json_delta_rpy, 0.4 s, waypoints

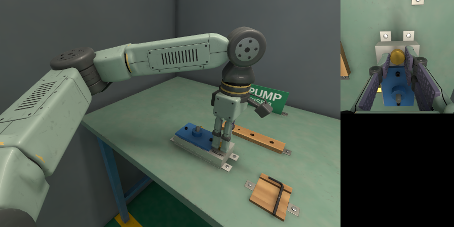R 597 -281 65, 0 0 -100, -83 56 0, 27. Camera 221 -183 373, 85 12 -52, 13 -99 -1

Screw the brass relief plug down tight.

{"arm": {"position": {"x": -0.1, "y": -0.1, "z": 7.5}, "rotation": {"roll": 0.0, "pitch": 0.0, "yaw": -0.3}, "grip": 0.34}}
